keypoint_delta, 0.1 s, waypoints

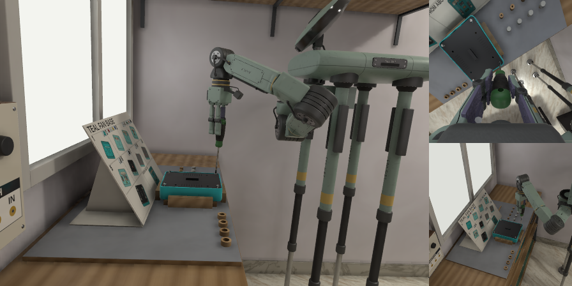R 21 142 1024, 0 100 0, 52 0 86, 31. Base. Camera 1144, 1 19 98, 100 -6 0

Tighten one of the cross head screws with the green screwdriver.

R500498500507500505493500495 B500500500
